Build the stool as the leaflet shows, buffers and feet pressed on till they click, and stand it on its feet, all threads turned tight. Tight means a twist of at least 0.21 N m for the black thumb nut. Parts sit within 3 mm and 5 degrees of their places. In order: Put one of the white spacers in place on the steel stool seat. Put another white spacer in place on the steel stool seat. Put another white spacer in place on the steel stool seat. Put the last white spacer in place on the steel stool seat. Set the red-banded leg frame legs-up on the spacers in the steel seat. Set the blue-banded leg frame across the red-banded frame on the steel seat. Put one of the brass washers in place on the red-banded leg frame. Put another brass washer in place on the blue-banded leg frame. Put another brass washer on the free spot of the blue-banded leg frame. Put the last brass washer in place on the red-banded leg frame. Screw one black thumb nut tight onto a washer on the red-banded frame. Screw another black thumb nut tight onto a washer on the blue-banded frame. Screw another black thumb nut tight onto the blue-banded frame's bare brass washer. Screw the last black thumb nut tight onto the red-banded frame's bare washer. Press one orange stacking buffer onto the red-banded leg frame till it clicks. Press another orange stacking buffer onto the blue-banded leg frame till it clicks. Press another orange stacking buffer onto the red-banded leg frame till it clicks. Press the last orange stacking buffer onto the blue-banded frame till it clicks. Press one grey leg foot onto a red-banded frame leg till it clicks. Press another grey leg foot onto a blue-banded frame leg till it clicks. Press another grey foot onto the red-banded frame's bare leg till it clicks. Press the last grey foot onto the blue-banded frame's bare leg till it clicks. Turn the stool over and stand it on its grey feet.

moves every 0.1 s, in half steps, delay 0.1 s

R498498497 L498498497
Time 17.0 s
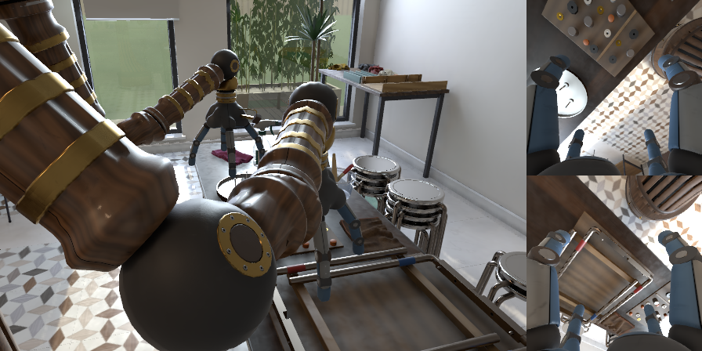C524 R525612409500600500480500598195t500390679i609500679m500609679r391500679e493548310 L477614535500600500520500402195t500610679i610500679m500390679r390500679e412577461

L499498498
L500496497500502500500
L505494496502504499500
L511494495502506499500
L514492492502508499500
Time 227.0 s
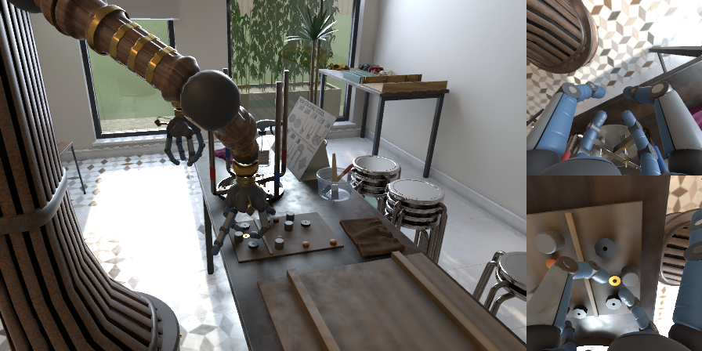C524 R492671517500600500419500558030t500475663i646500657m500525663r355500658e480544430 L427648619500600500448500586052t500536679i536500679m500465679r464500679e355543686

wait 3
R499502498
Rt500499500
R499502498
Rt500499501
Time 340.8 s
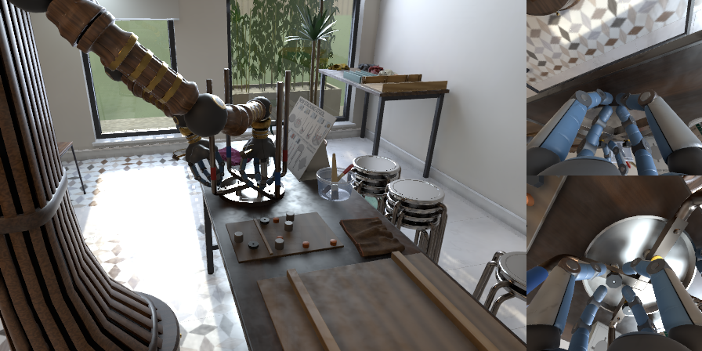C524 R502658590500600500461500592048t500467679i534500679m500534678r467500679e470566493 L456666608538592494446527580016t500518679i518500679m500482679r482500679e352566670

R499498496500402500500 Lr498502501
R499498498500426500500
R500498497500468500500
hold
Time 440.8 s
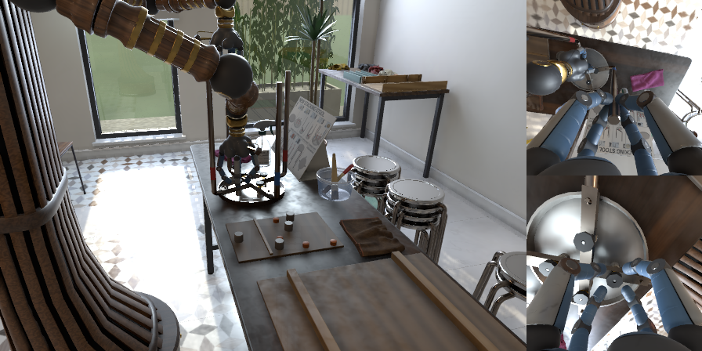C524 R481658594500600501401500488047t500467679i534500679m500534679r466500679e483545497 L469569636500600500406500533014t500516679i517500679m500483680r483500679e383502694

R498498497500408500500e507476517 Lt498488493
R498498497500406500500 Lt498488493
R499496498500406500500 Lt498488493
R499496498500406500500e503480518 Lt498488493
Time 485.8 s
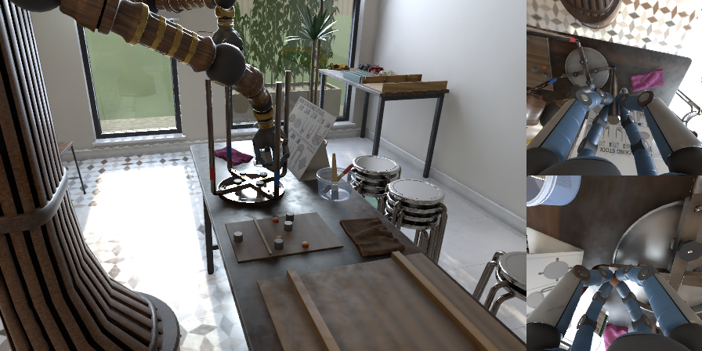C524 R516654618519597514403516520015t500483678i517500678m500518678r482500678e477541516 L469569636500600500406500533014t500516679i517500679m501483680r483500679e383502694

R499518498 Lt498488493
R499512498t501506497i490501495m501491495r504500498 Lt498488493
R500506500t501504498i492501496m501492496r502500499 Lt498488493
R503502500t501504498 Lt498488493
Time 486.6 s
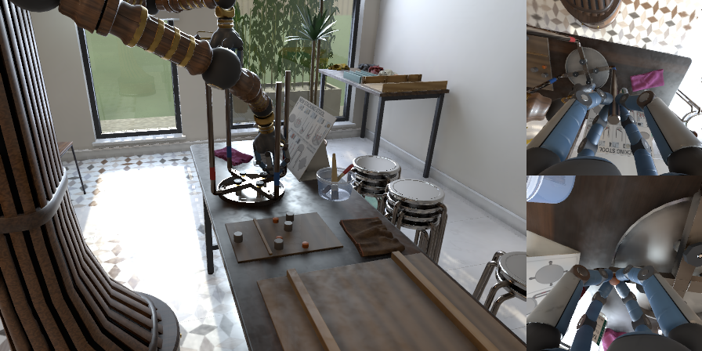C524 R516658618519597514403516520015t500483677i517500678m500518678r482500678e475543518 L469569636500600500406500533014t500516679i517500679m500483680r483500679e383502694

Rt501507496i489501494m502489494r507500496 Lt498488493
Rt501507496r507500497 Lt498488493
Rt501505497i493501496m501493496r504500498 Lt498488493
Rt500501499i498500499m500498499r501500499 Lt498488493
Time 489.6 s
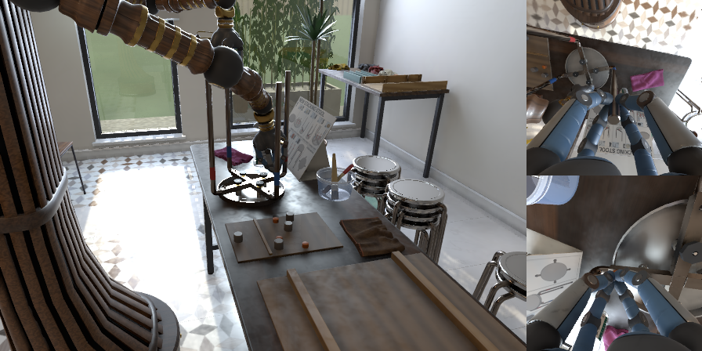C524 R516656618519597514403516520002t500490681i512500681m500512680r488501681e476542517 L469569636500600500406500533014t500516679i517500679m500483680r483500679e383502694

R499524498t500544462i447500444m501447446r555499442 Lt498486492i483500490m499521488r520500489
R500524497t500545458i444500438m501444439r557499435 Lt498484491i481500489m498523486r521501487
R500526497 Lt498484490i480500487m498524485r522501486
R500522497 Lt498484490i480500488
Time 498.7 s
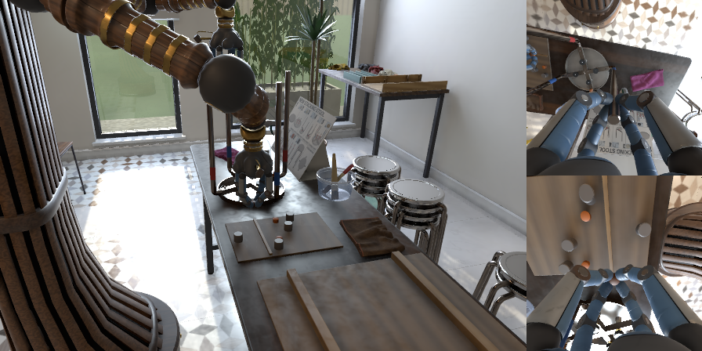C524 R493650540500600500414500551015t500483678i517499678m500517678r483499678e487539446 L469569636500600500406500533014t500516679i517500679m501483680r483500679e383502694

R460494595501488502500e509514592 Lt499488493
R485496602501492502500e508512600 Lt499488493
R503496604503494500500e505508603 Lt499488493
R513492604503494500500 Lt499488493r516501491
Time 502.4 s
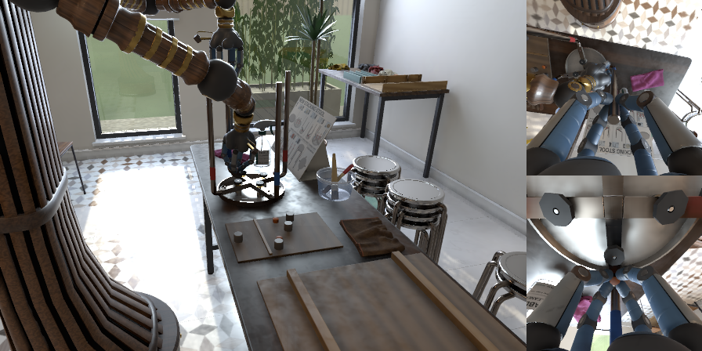C524 R477658625486597520403482517015t500484678i518500678m500519679r483500678e473550515 L469569636500600500406500533014t500516679i517500679m501483680r483500679e383502694

R498492497t500498500i502500500m500501499r498500500 Lt499488493
R498486497t500497500i502500500m500502500r498500500e505490506 Lt499488493
R499482498t500494500i506500500m500506500r494500500
R499478498t500494500i506500500r494500500
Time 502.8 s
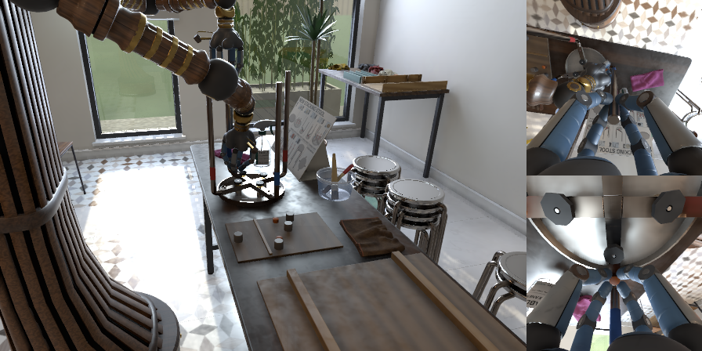C524 R477657625485597520403482517020t500481678i520500679m500520679r480500679e473549515 L469569636500600500406500533013t500516679i517500679m501483680r483500679e383502694

R498480497t500496501r495500500
Rt500498501
hold
R498498497
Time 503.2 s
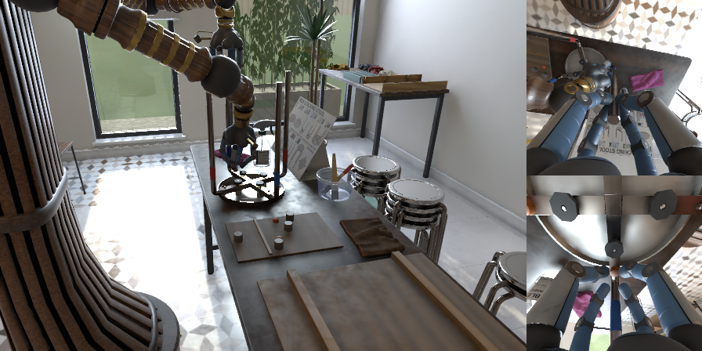C524 R477654625486597520403482517032t500474679i526500679m500526679r474500679e475548514 L469569636500600500406500533013t500516679i517500679m501483680r483500679e383502694

hold
Rt500504500i497500500m500496500r503500500
R500496497t500505500i496500500m500495500r504500500
Rt500505500i495500500m500495500r505500500
Rt500505500i495500500m500494500r505500500
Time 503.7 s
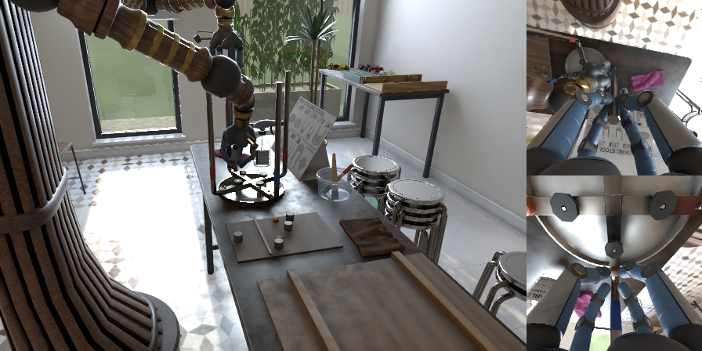C524 R477653625486597520403482517024t500478679i523500679m500522679r477500679e475547514 L469569636500600500406500533013t500516679i517500679m501483680r483500679e383502694

Rt500505500i495500500m500494500r505500500
Rt500505500i495500500m500494500r505500500
Rt500505500i495500500m500494500r505500500
Rt500505500i495500500m500494500r505500500
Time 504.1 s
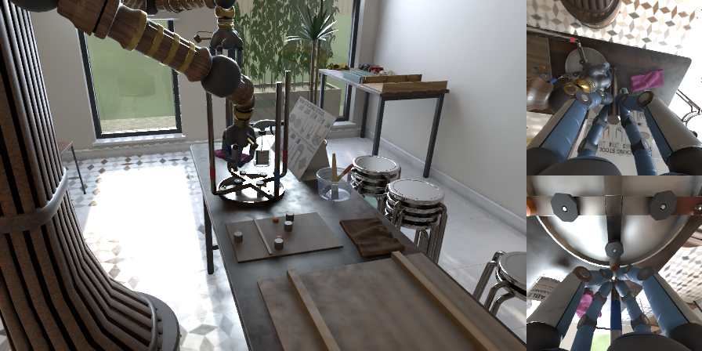C524 R477653625485597520403482517010t500485679i517500679m500515680r483500679e475547514 L469569636500600500406500533013t500516679i517500679m501483680r483500679e383502694

R498500497t500506500i495500500m500494500r505500500
R496508498t500506500i494500500m500493499r506500500
R496514498t500506500i494500500r506500500
R499514498t500505499i493500499r507500499
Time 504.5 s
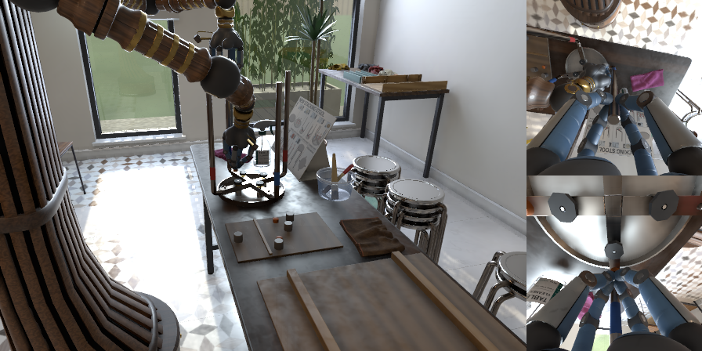C524 R477655625485597520403482517002t500490680i513500680m500511681r487500680e475548514 L469569636500600500406500533013t500516679i517500679m501483680r483500679e383502694

R499510498t500506497i493500496m500492496r507500496
R498516497t500519488i473499482m500472482r527499482
R496520498t500532476i455499462m500453461r545499462
R497522500t500545459i441498435m500435433r559499435 Lt499487493i485499492m499519489r517501490
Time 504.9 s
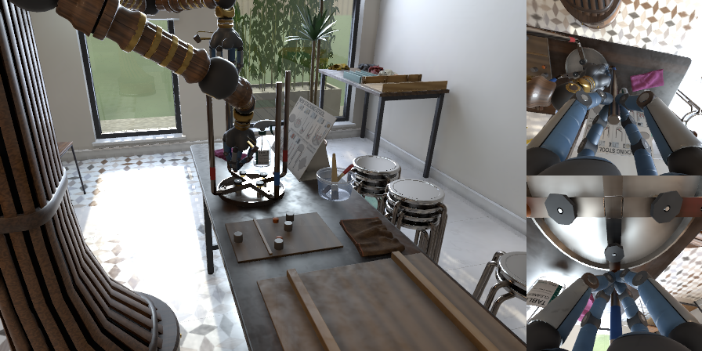C524 R477656625485597520403482517000t500493679i512502680m500511681r490502680e473549515 L469569636500600500406500533014t500516679i517500679m500483680r483500679e383502694

R497526500 Lt499486492i483499491m499521488r519501489
Lt499484491i481499489m498523486r521501488
R497524500m500436431 Lt499484490i480499488m499524485r522501487
R497512500r556499437 Lt499484490
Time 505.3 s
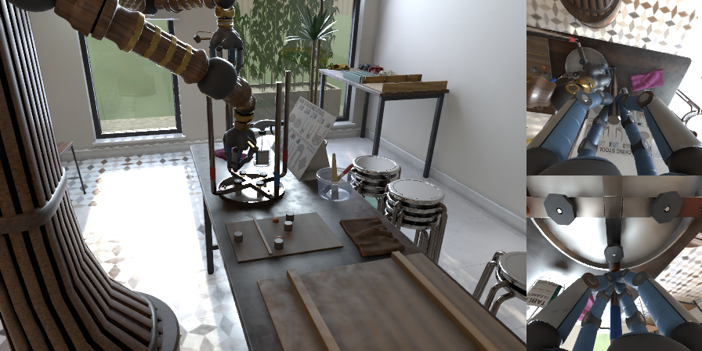C524 R477656625485597520403481517000t500493679i511502680m500510682r491501679e473549515 L469569636500600500406500533013t500516679i517500679m500483680r483500679e383502694

R497500500 Lt499484490
R496498501 Lt499486492i484499491m499521488r519501489
Lt499487493i486499492m499519489r517501490
Lt499486492i483499491m499521488r519500489
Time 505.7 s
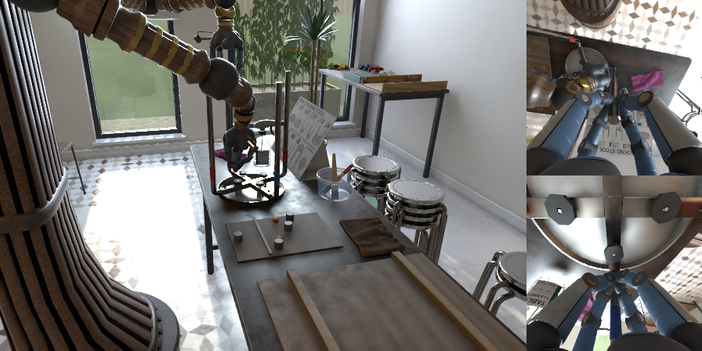C524 R477656625485597520403482517000t500493679i511502680m499510682r491501679e474549515 L469569636500600500406500533013t500516679i517500679m500483680r483500679e383502694

Lt499487493i486499492m499519489r517500490
Rt500544461i443498438m501438436r556499439 Lt499488493i487499493m499518490r516500491
R497498500t500529475i457498460m501452457r542499461 Lt499488493
Rt500502492i489498488m501488486r510499488 Lt499488493
Rt500483500i513499499m501514497r486499499 Lt499488493
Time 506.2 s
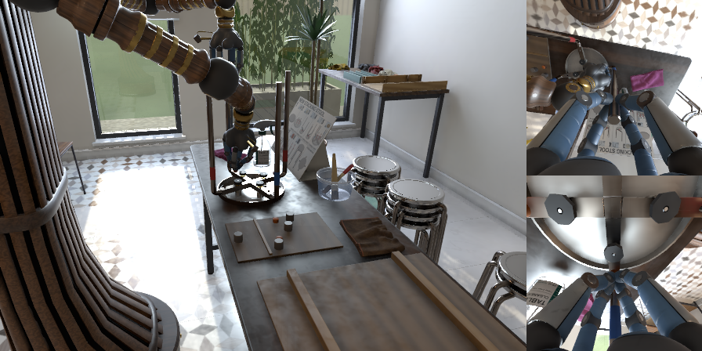C524 R477656625485597520403482517000t500492679i511501679m499509682r490500679e474549514 L469569636500600500406500533013t500516679i517500679m500483680r483500679e383502694

R500492497t500484501i516500500m500516498r485500501 Lt499488493
R506472491t500486503i513500503e512484496 Lt499488493
R511458477499502498500i507500502r493500502e523478481 Lt499488494
R527460449494508499500m500503501e531480461 Lt499488494
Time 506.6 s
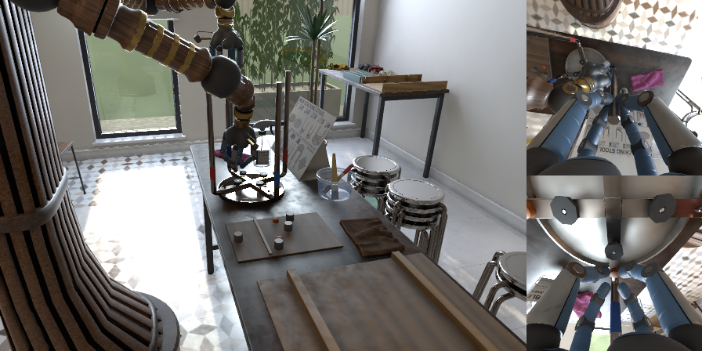C524 R478652624486597520403482517029t500475679i525500679m500524678r476500679e475548513 L469569636500600500406500533013t500516679i517500679m500483680r483500679e383502694

R540474419490514497500e534484444 Lt499488493
R547490405485522496500e528488443 Lt499488493
R541504399482532496500e521492450 Lt499488493
R528506399481542494500 Lt499487493i485499492m499519489r517500490
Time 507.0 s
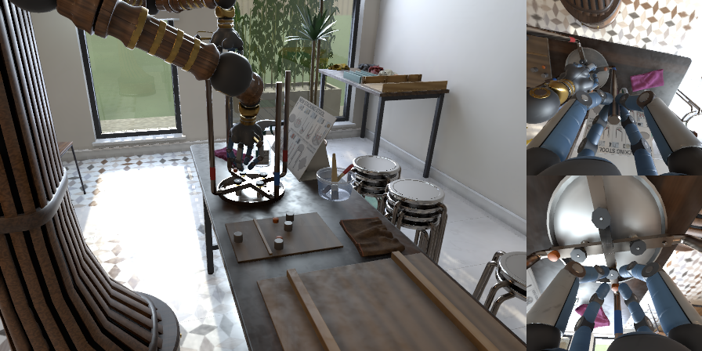C524 R487648607491599513406487532032t500474679i526500679m500525679r475500679e483544500 L469569636500600500406500533014t500516679i517500679m500483680r483500679e383502694

R516504395482548496500 Lt499488493i487499493m499518490r516500491
R500504397485554496500 Lt499488493
R489502399488554497500e506510429 Lt499488493
R482502397492546499500e503508422 Lt499488493
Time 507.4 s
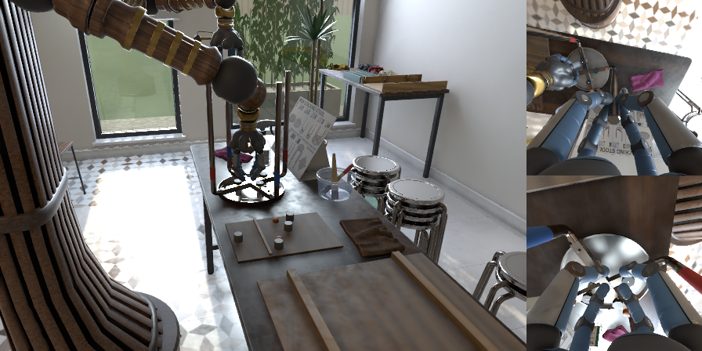C524 R489649581499600503428497570032t500474679i526500679m500525679r475500679e487545480 L469569636500600500406500533014t500516679i517500679m500483680r483500679e383502694

R480500394494538499500e499510412 Lt499487493i485500492m499519489r517501490
R479500389494524499500e495506407 Lt499488493i487500493m499518490r516501491
R485500390e495498407 Lt499488493
R510502397498488501500e498484415 Lt499488493
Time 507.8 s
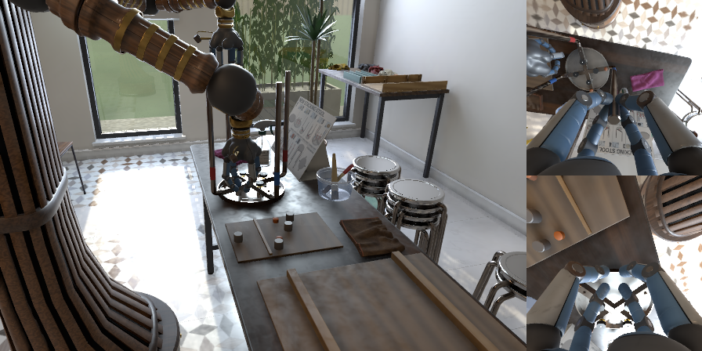C524 R486649560501600501443500582032t500474679i526500679m500526679r475500679e486546463 L469569636500600500406500533014t500516679i517500679m500483680r483500679e383502694

R539504408498472501500e504470430 Lt499488493r516500491
R573506433498458501500 Lt499488493
R592508461498448501500 Lt499488493
R600514478498446501500 Lt499486492i484499491m499520488r518500489
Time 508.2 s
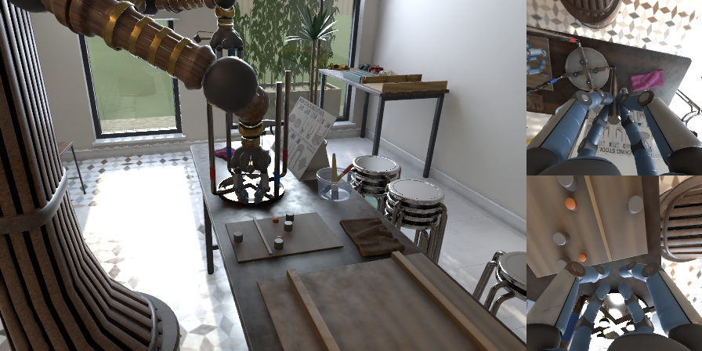C524 R501651543500600501421499561032t500474679i526500679m500526679r475500679e488538447 L469569636500600500406500533014t500516679i517501679m500483680r483500679e383502694

R591520486500452500500 Lt499487493i487499493m499518490r516500491
R562528490499466498500 Lt499488493
R534530493500482497500e502506523 Lt499488493
R512520496502492499500 Lt499488493
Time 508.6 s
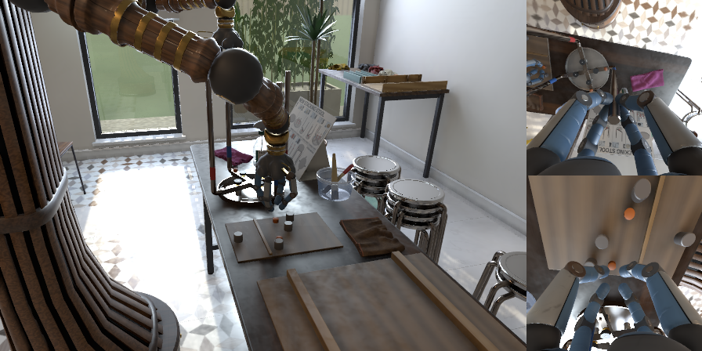C524 R515657541499600500407499538032t500474679i526500679m500526679r475500679e490537452 L469569636500600500406500533014t500516679i517500679m500483680r483500679e383502694

Lt499487493
Lt499488493
Lt499488493
R499502498 Lt499488493
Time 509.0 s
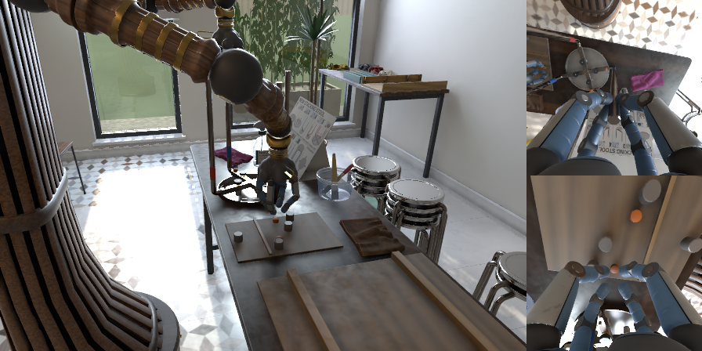C524 R516658541499600500407499537032t500474679i526500679m500526679r475500679e490537452 L469569636500600500406500533014t500516679i517500679m500483680r483500679e383502694

R499518498 Lt499488493
R498534497 Lt499488493
R498538497 Lt499488493
R499534498 Lt499488493
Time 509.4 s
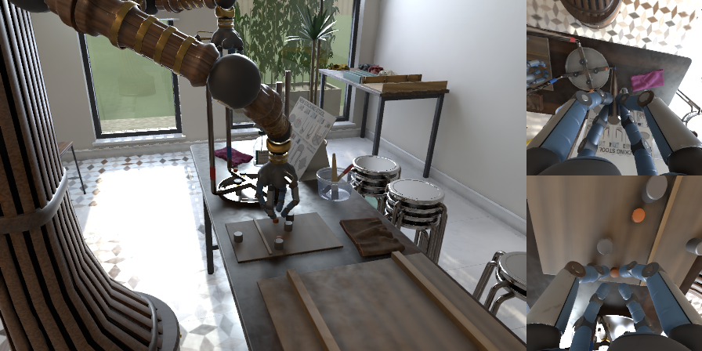C524 R516663541499600500407499537032t500474679i526500679m500526679r475500679e489540454 L469569636500600500406500533014t500516679i517500679m500483680r483500679e383502694

R497524500 Lt499488493
R496516498 Lt499488493
Lt499488493
Lt499488493
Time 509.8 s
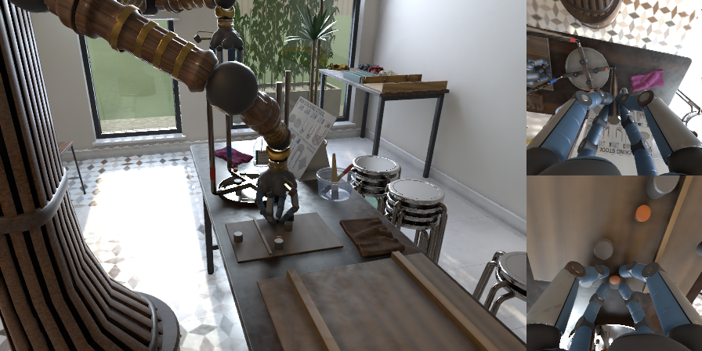C524 R516668541499600500407499537032t500474679i526500679m500526679r475500679e487544456 L469569636500600500406500533014t500516679i517500679m500483680r483500679e383502694

Lt499488493
Lt499488493i486500492
R499500498t500504500i496500500m500496500r504500500 Lt499488493
R499502498t500509500i490500500m500491500r510500500 Lt499488493
Rt500504499i497500499m500498499r503500499 Lt499488493
Rt500505497i491500496m500492496r508500496 Lt499488493
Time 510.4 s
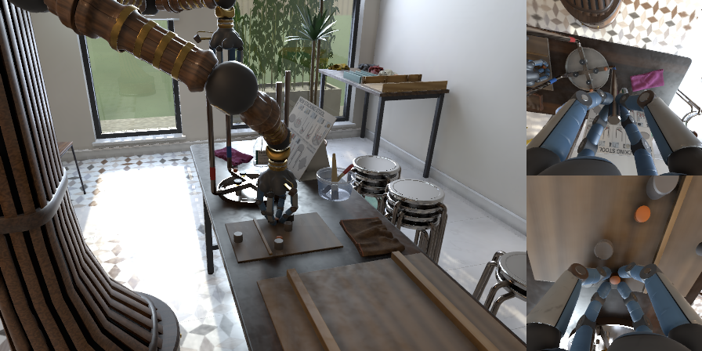C524 R516668540499600500407500537021t500480679i522500680m500521679r480500680e487543456 L469569636500600500406500533014t500516679i517501679m500483680r483500679e383502694

R499500498t500507496i487500494m500488494r511500494 Lt499488493
Rt500508497i487500495m500487495r512500495 Lt499488493
Ri489500495 Lt499488493
Rt500507497 Lt499488493
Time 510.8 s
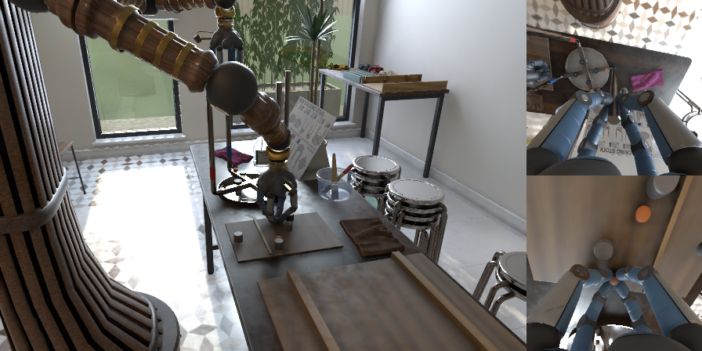C524 R516668541499600500407499537015t500482678i518500678m500517678r483500678e487544456 L469569636500600500406500533014t500516679i517501679m500483680r483500679e383502694

R499498498 Lt499488493
R499496498 Lt499488493
R499486498 Lt499488493
R499474498 Lt499488493
R499460498e511474495 Lt499488493
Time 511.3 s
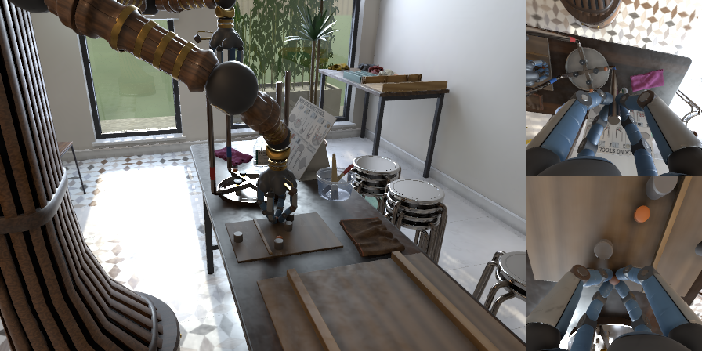C524 R516667541499600500407499537015t500482678i518500678m500517678r483500678e487543455 L469569636500600500406500533014t500516679i517501679m500483680r483500679e383502694

R492450499 Lt499488493
R462444502500502500500 Lt499488493
R433446506500504500500 Lt499488493
R411460510500506500500 Lt499488493
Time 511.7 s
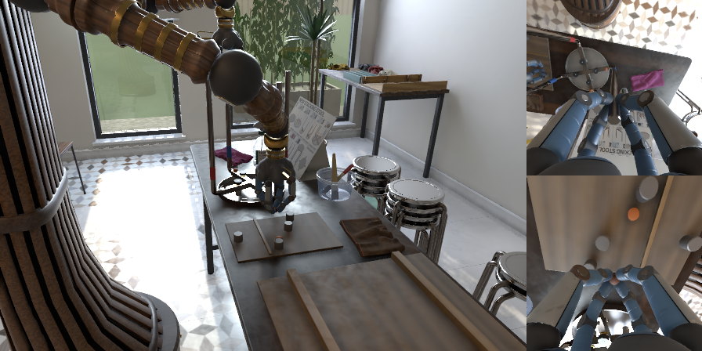C524 R510655541500600501407500538015t500482678i518500678m500517678r483500678e489536450 L469569636500600500406500533014t500516679i517501679m500483680r483500679e382502694

R400476515498506501500e498504501 Lt499488493
R403486533498506501500e501510526 Lt499488493
R419490556501506502500e502516550 Lt499488493
R452494581e502518575 Lt499488493
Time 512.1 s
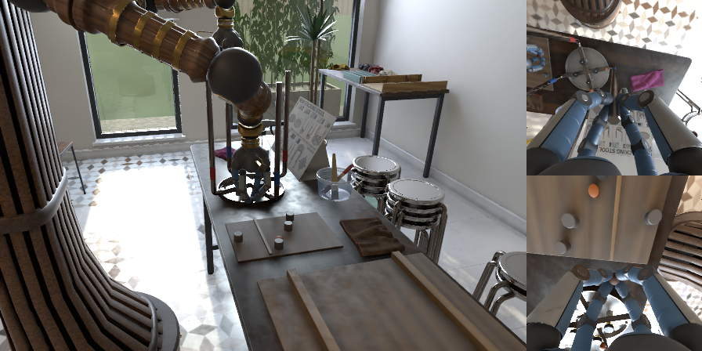C524 R492650546501600500409500542015t500482678i518500678m500517678r483500678e489537450 L469569636500600500406500533014t500516679i517501679m500483680r483500679e382502694

R486496597e503514596 Lt499488493
R505494603498498501500 Lt499488493m500518490
R513492604498494504500 Lt499488493
R515488603498488504500 Lt499488493
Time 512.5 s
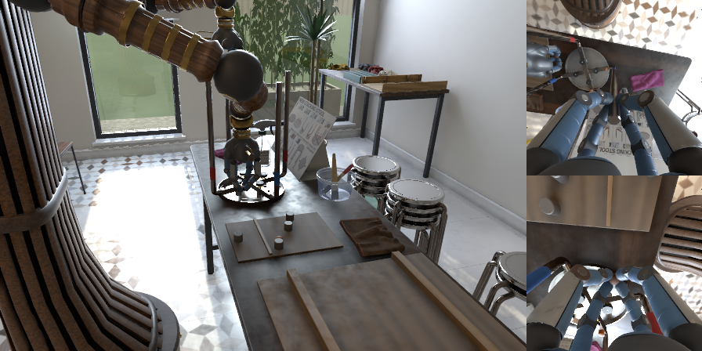C524 R487649566499600500409500542015t500482678i518500678m500517678r483500678e490539470 L469569636500600500406500533014t500516679i517501679m500483680r483500679e383502694

R508484597497482507500e490492613 Lt499488493
R486486587493476515500e482492612 Lt499488493
R459494566491474521500e473502603 Lt499488493
R435512519491480521500 Lt499488493
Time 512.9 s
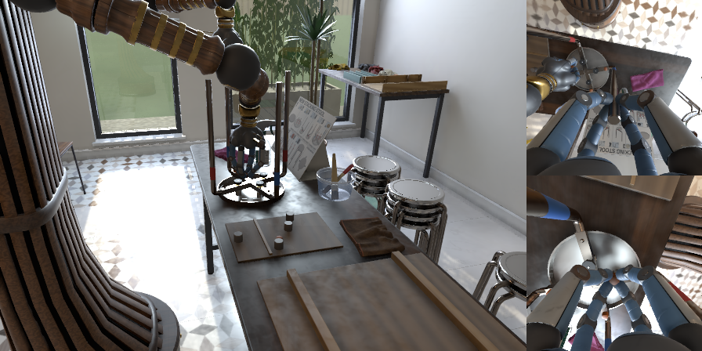C524 R487647588492600495405494530015t500482678i518500678m500517678r483500678e487538495 L469569636500600500406500533014t500516679i517501679m501483680r483500679e383502694

R426526479492486516500 Lt499488493
R438528468497494510500 Lt499487493i485499491m499519489r517500490
R459522473500498503500 Lt499488494i486499492m499518490r516500491
R480510482 Lt499488494
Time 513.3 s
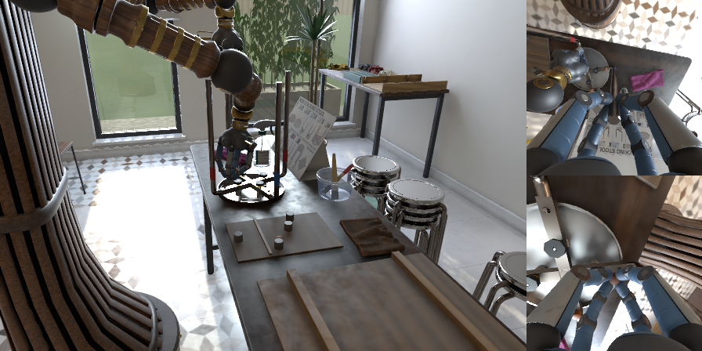C524 R473651588480597487403483520015t500482678i518500678m500517678r483500678e483543501 L469569636500600500406500533014t500516679i517501679m501483680r483500679e383502694

R494502495 Lt499488493
Lt499488493
Lt499488493
Lt499488493
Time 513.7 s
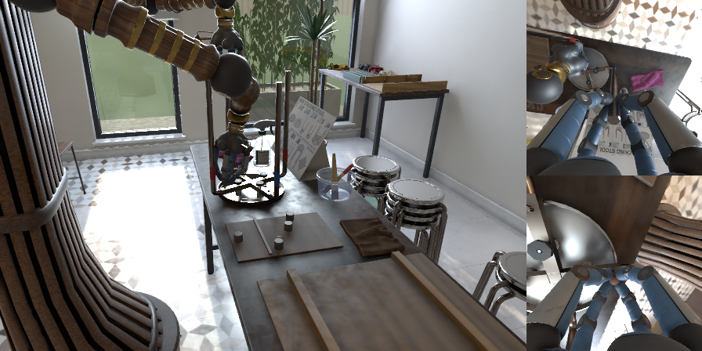C524 R470653587480597487403483520015t500482678i518500678m500517678r483500678e483544499 L469569636500600500406500533013t500516679i517500679m500483680r483500679e383502694

Lt499488493
R499498496 Lt499488493
Lt499488493
Lt499488493
Lt499488494
Lt499488494
Lt499488493
R499504498e498498511 Lt499488493
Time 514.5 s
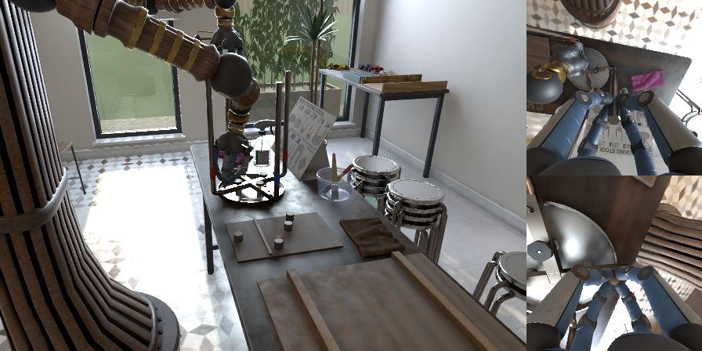C524 R470653586480597487403483520015t500482678i518500678m500517678r483500678e483544499 L469569636500600500406500533014t500516679i517500679m500483680r483500679e383502694

R499516498e493504515 Lt499488493
R499520498 Lt499488493
R498516497 Lt499488493
R496508495500500500500 Lt499488493
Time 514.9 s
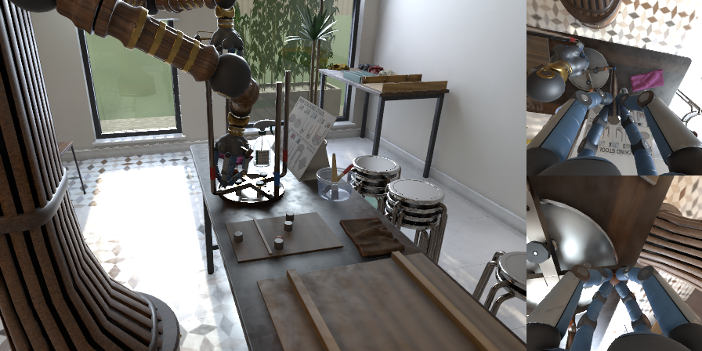C524 R470656587480597486403483520015t500482678i518500678m500517678r483500678e482545500 L469569636500600500406500533013t500516679i517500679m500483680r483500679e383502694

R494504492 Lt499488493
R495502494 Lt499488493
R498502497 Lt499488493
R499502498 Lt499488494
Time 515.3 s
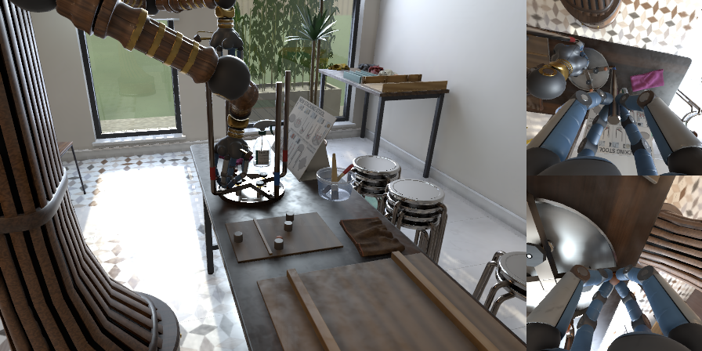C524 R470658586480597486403483520015t500483678i518500678m500517678r483500678e482546500 L469569636500600500406500533013t500516679i517500679m500483680r483500679e383502694

R499502498 Lt499488494i486500493
Lt499488493
Lt499488493
Ri490499495 Lt499488493i486500492
Rt500503499i495500498m500495498r505500498 Lt499488493
R500498497t500499500i500501500m500501500r499500500 Lt499488493
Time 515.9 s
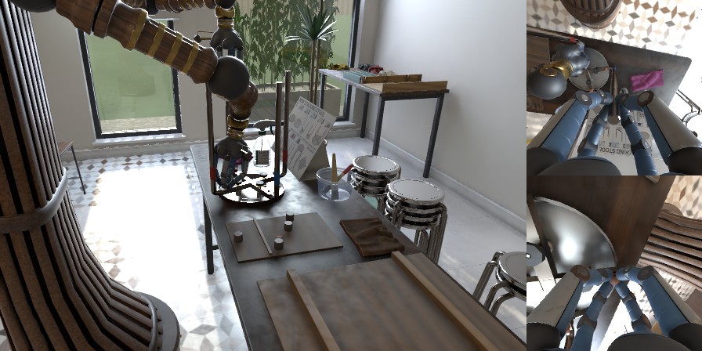C524 R470658586480597486403483520015t500483678i518500678m500517678r483500678e481546500 L469569636500600500406500533013t500516679i517501679m500483680r483500679e383502694

Ri501500500 Lt499488493
R499496496t500498500i502500500m500501500r499500500 Lt499488493
R498490497t500498500m500502500r498500500 Lt499488493
R499484498t500497500i503500500m500503500r497500500 Lt499488493
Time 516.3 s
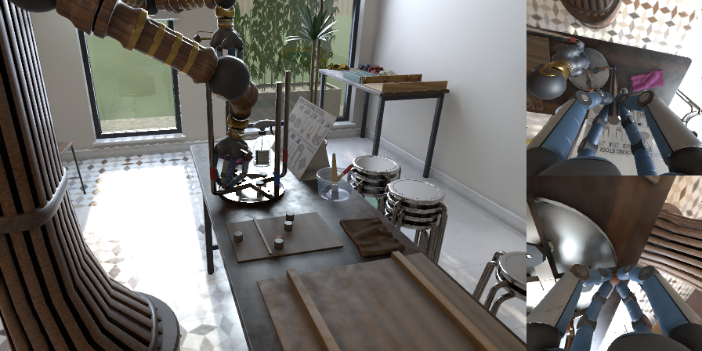C524 R470658586480597486403483520018t500481678i520500679m500519679r481500678e481546500 L469569636500600500406500533013t500516679i517501679m500483680r483500679e383502694

R499480498t500495500i506500500m500506500r494500500 Lt499488493
R499478498t500495500m500506500r494500500 Lt499488493
R499484498 Lt499488493
Lt499488493
